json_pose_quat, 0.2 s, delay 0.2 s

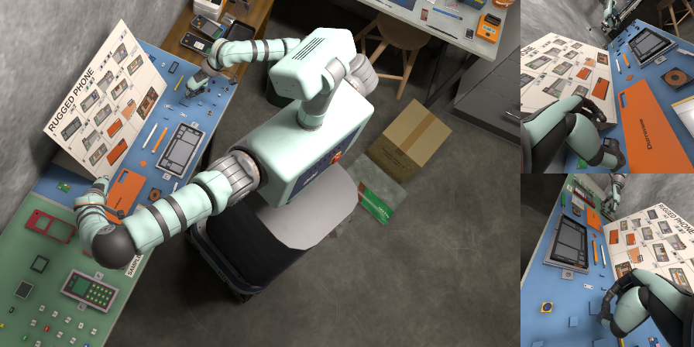R 413 8 862, 0 0 -100, 25 97 0, 0, tips 14 34 89, 16 44 91, 6 38 54. L 307 443 862, 0 0 -100, -76 64 0, 20, tips 14 -17 91, 14 -62 91, 5 -36 63. Base. Camera -190 596 2297, 16 -37 -92, -66 -73 17
{"right": {"position": [0.413, 0.008, 0.862], "rotation": [0.000, -0.127, -0.992, 0.000], "gripper": 0.000, "thumb": [0.014, 0.034, 0.089], "index": [0.016, 0.044, 0.091], "middle": [0.006, 0.038, 0.054]}, "left": {"position": [0.307, 0.443, 0.862], "rotation": [0.000, -0.422, 0.907, -0.001], "gripper": 0.020, "thumb": [0.014, -0.017, 0.091], "index": [0.014, -0.062, 0.091], "middle": [0.005, -0.036, 0.063]}, "base": [0.000, 0.000, 0.000]}

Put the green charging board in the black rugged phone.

{"right": {"thumb": [0.019, 0.056, 0.071], "index": [0.022, 0.024, 0.072], "middle": [0.006, 0.038, 0.053]}, "left": {"position": [0.361, 0.528, 0.850], "rotation": [0.004, -0.275, 0.961, -0.002], "gripper": 0.017, "thumb": [0.014, -0.018, 0.091], "index": [0.014, -0.059, 0.091], "middle": [0.005, -0.036, 0.062]}}
